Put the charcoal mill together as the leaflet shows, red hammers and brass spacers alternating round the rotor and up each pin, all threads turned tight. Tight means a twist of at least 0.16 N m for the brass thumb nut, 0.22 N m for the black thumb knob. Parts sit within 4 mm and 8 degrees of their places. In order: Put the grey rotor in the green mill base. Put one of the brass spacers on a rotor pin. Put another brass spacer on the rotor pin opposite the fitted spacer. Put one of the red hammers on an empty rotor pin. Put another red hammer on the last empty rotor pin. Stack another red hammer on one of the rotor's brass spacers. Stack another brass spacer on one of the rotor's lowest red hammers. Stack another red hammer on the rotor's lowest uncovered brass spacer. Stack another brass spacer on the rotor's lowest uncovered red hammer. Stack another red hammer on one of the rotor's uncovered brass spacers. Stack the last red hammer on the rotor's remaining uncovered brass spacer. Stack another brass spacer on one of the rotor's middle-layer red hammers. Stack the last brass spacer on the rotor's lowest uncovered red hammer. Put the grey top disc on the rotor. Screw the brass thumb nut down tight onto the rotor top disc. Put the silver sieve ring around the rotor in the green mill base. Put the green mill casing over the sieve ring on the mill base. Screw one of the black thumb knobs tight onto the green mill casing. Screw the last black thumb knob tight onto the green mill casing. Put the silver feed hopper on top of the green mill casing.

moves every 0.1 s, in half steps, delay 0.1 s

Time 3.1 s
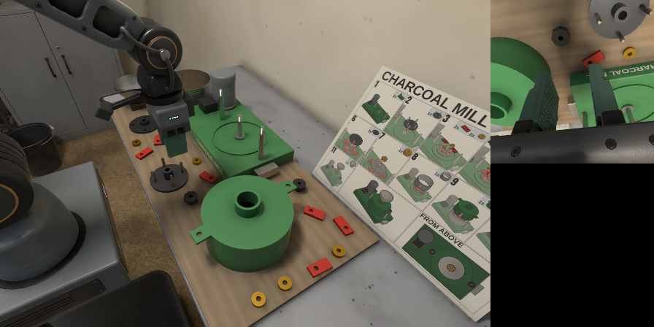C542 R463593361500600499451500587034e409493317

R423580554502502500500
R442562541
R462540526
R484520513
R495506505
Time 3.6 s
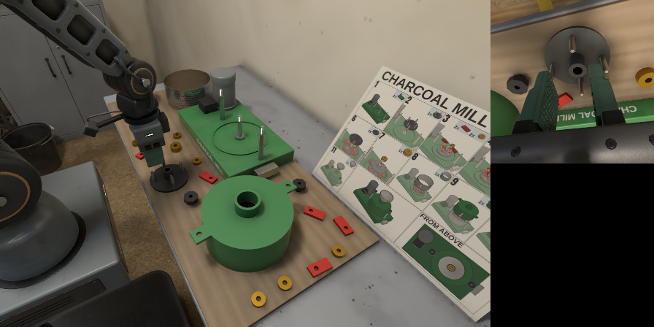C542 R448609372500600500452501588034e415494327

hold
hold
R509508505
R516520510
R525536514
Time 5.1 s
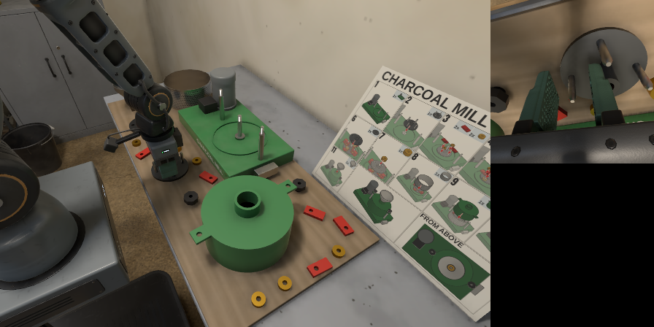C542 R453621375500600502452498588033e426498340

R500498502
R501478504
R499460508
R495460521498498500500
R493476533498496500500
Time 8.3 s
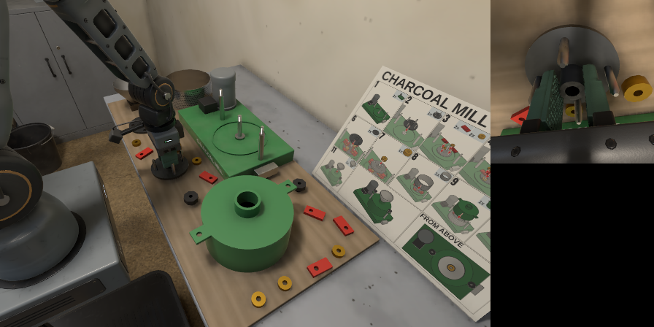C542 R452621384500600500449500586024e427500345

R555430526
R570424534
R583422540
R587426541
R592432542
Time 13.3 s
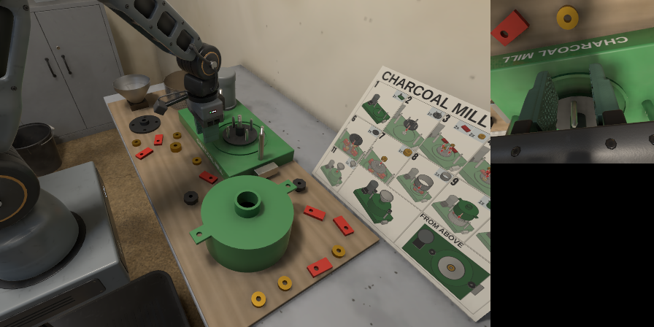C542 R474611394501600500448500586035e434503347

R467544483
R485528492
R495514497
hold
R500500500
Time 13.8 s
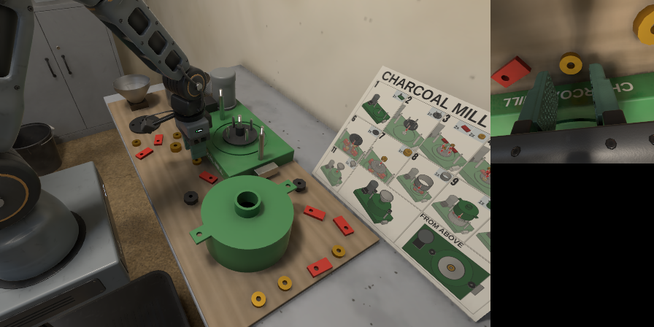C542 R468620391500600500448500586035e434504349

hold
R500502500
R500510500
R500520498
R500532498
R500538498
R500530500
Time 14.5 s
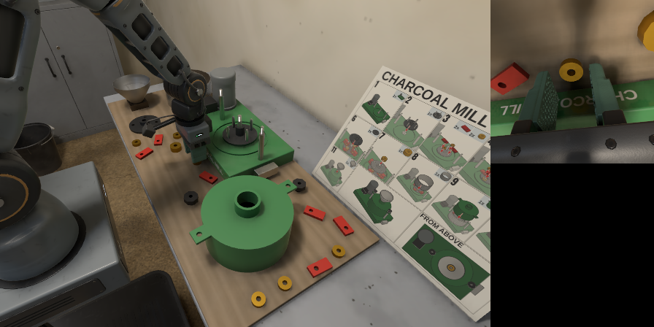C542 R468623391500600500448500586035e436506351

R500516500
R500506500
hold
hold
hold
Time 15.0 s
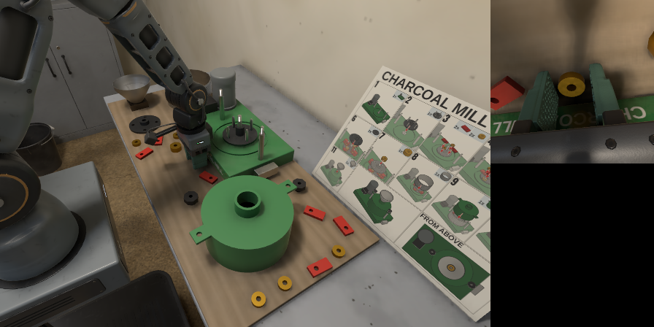C542 R468628391500600500448500586035e438508353

R500500500500500500465
hold
hold
hold
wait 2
R500494500
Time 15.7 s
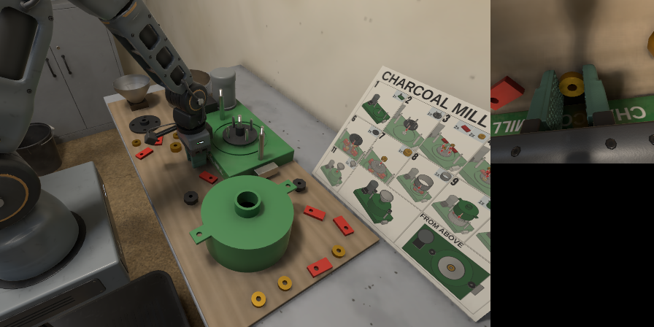C542 R468628391500600500448500586023e438508353

R500482500
R502464500
R504444501
R519428507
R542418520
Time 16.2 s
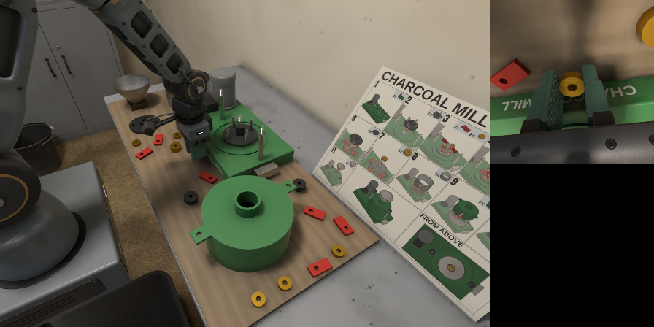C542 R469619391500600500448500585023e435505350

R565420530
R581428540
R581440538
R561460529
R535478517500500500500
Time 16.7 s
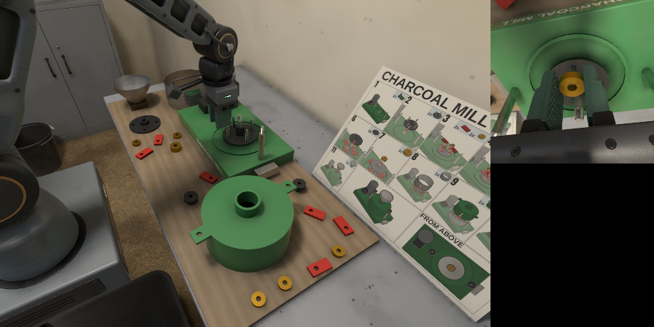C542 R486601399500600500448500586023e436504347

R515490508
hold
hold
hold
R498510500
R498522500
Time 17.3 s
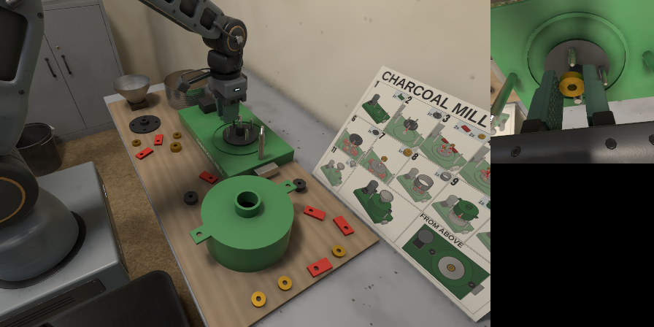C542 R489599401500600500448500585023e438506348

R500532500
R500536498
R500538498
R500538500
R500538500
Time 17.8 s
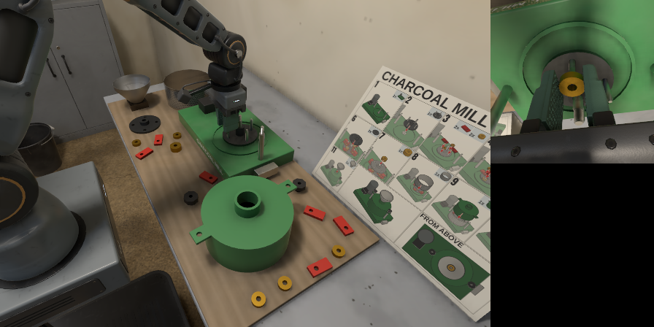C542 R489607401500600500448500586023e441508351

R500536500
R500526500
R500516500
hold
hold
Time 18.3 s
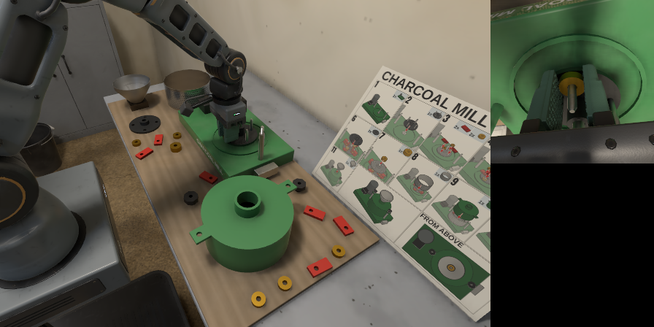C542 R489615401500600500448500586023e443511353

R500502500500500500511
hold
hold
hold
R500500500
hold
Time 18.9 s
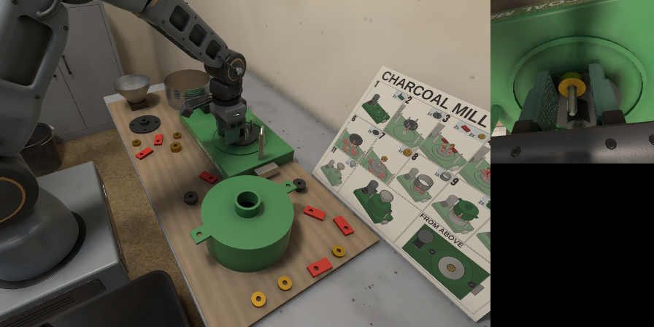C542 R489615401500600500448500586034e443511353

hold
R500492500
R500484500
R498466500
R494450503
R476446512
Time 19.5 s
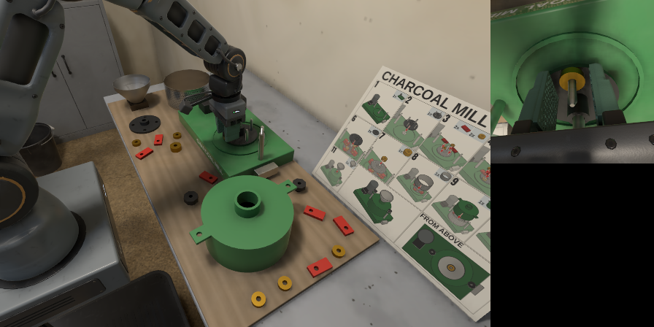C542 R489612401500600500448500586034e442509352

R455452521
R428476533
R409502540
R400532546
R398550548
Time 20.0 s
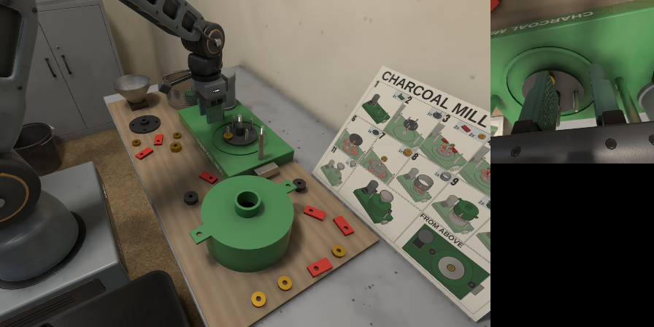C542 R475603407500600500448500586034e433505351

R404560545
R413562540
R436552530
R458540519
R479522509
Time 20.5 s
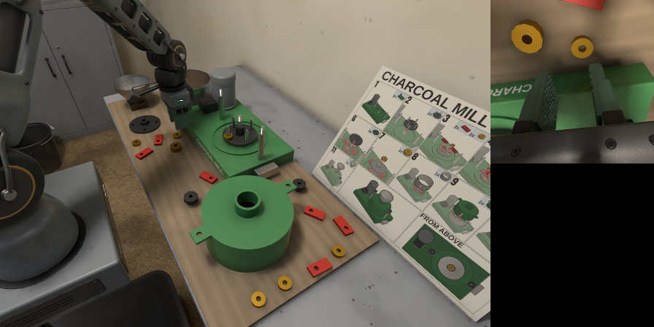C542 R452617418500600500448500585034e427509361

R492510503
hold
hold
R500510498
R500522498
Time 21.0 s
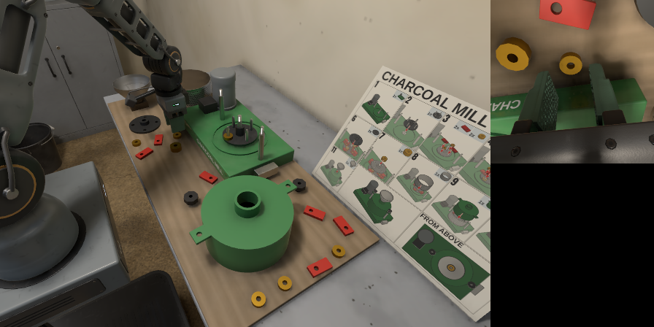C542 R449620420500600500448500586034e427510363

R500534498
R500536500
R500528498
R500516500
R500508500
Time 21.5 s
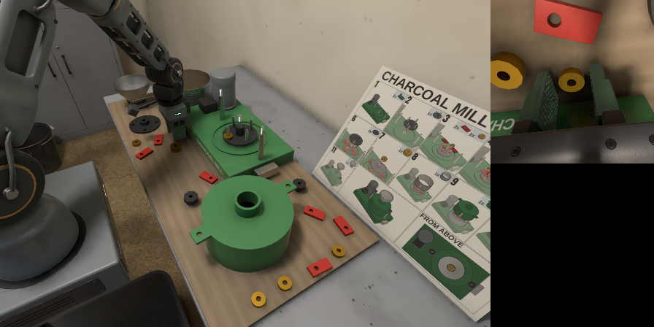C542 R449627419500600500448500586034e428513367

hold
hold
hold
R500498500500500500466
hold
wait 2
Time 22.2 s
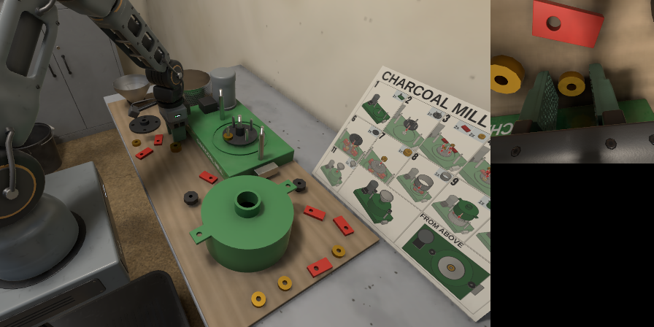C542 R449628419500600500448500586034e428514367

hold
hold
R500494500
R500484500
R506468497
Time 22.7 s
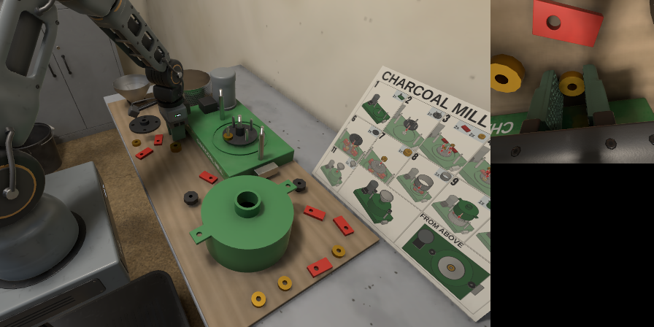C542 R449628419500600500448500586024e428514367

R517448495
R542436494
R571432489
R599434485
R615436482
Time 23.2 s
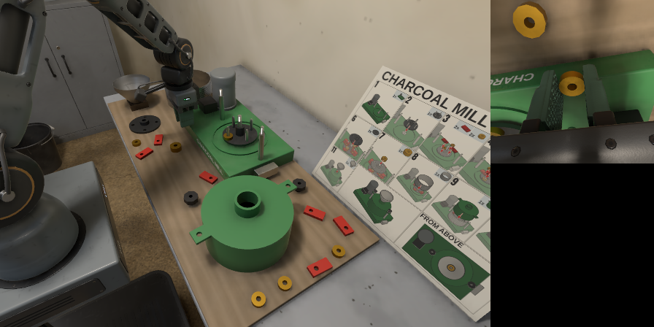C542 R460613417500600500448500585024e429509360

R623440481
R626442480
R625454481
R619474482
R599494485
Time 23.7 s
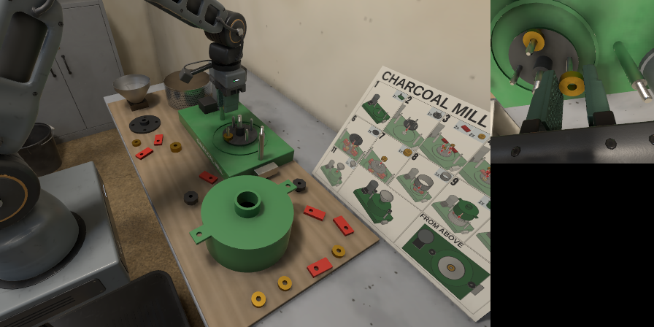C542 R492599412499600500448499585024e440510355

R571504489
R540506494
hold
R504502499500502500500
hold
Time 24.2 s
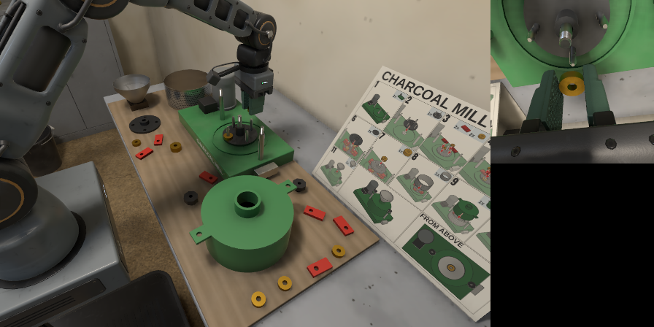C542 R505599410500600500448500585024e449516356

hold
R498510500
R498520500
R498532500
R498536502
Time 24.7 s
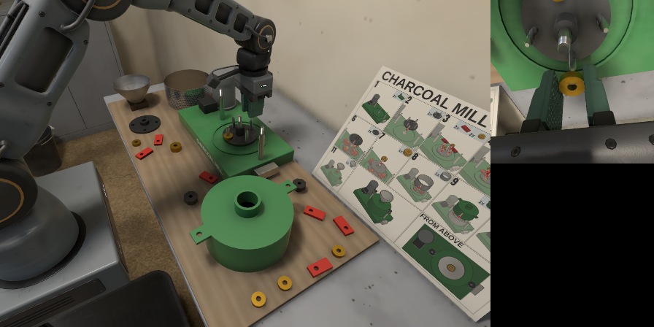C542 R505602410500600500449500586024e449516356

R498538500
R500536500
R500538500
R500536500
R500528500
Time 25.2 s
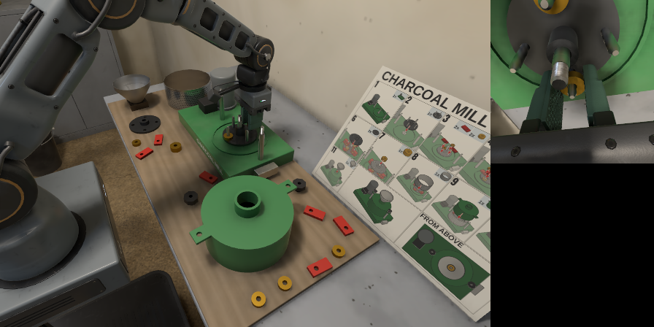C542 R505611410500600500449500586024e451520358

R500516500
hold
hold
R500502500500500500510
R500502500500500500508
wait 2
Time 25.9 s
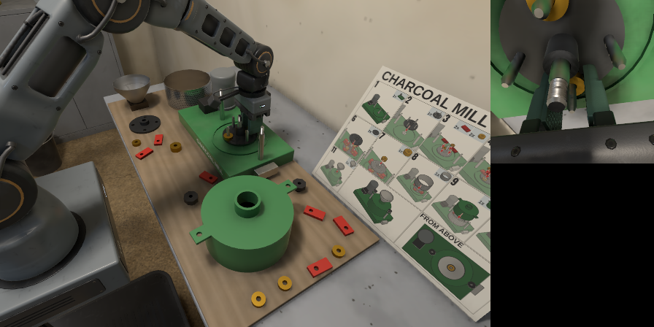C542 R505615410500600500449500586024e452521359

hold
hold
R500494500
R500486500
R500468500
R500448500
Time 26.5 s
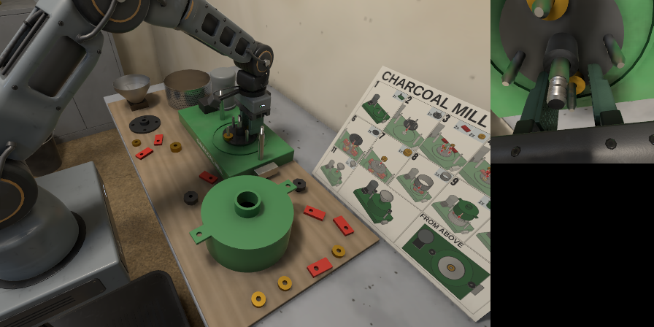C542 R505614410500600500449500586032e452521359

R492436499500494500500
R474432500500486500500
R447442500500474500500
R417458503500460500500
R393486502498448500500
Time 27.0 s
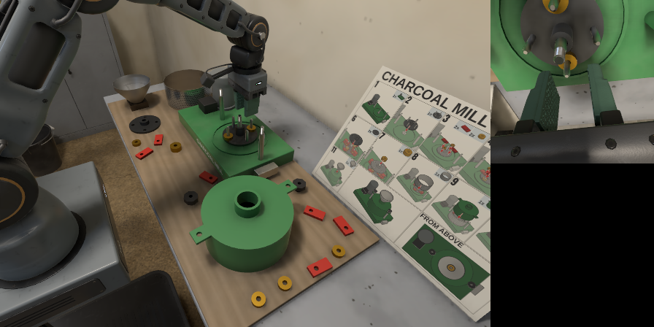C542 R499599410500600501441500581032e445513355

R381514504498442500500
R379538503500440500500
R381552502500440502500
R379558503500440502500
R379560505500440500500
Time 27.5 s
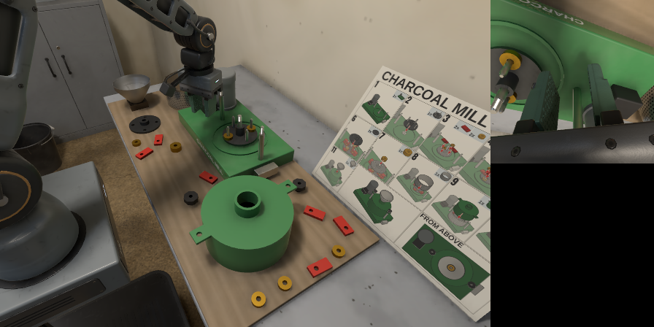C542 R470603411500600500409500542032e431505352

R383558504500442500500
R391554503500446502500
R413546501500456502500
R438532502500470500500
R466518501500484500500
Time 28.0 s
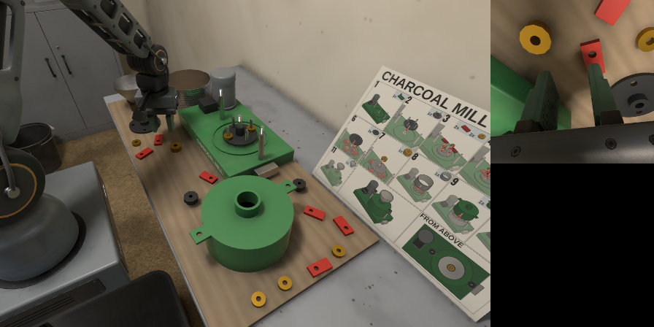C542 R441618412500600500400500493032e422505357

R486508500500492502500
hold
hold
R500510502500502500500
R500522502
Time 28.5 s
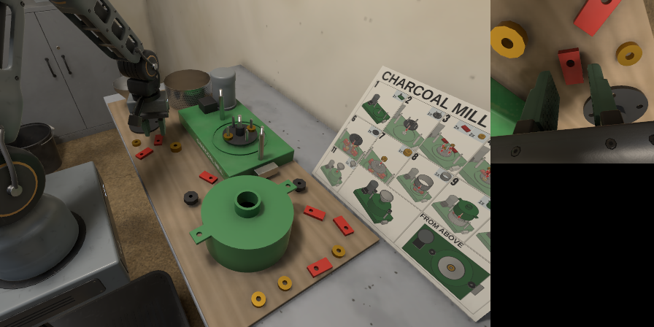C542 R437620412500600500401500485032e421506359

R500534502
R500538500
R500530500
R500516500
R502506500
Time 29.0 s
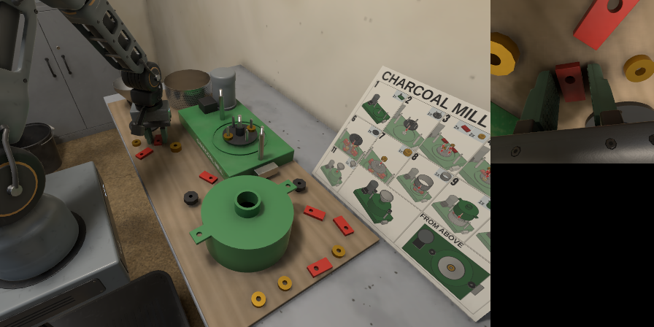C542 R437627413500600500401500486032e422509364

hold
hold
hold
R500500500500500500468
hold
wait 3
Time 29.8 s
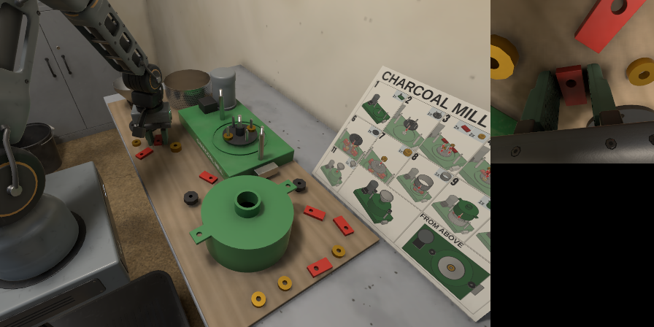C542 R437629413500600500401500486031e423510364

hold
R500494500
R504488499
R516474500500496500500
R536460500500492500500
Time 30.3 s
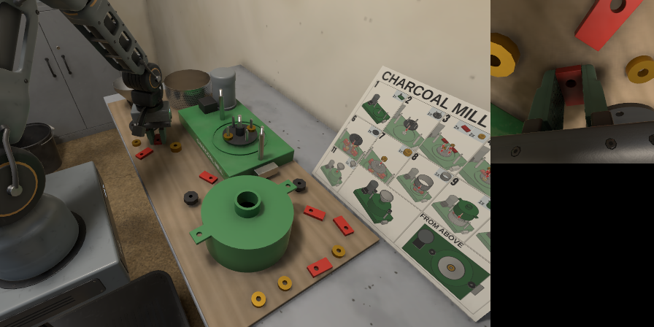C542 R437627413500600500401500486021e422509364

R563446502500488500500
R585440503500482500500
R602438504500480498500
R608442503500478498500
R610446503500476498500
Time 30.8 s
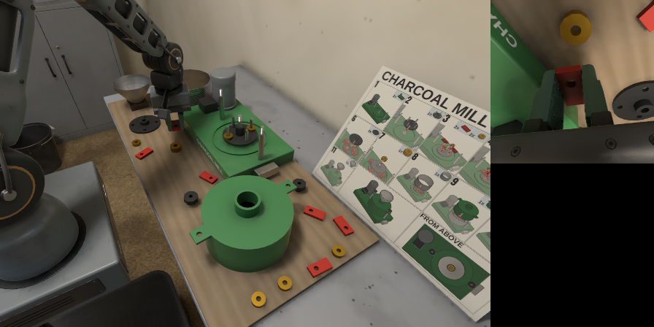C542 R452616413499600500403499475021e428506357

R614450503500476500500
R610458503500478500500
R602466504500480498500
R583474503500482498500
R559482503500488500500
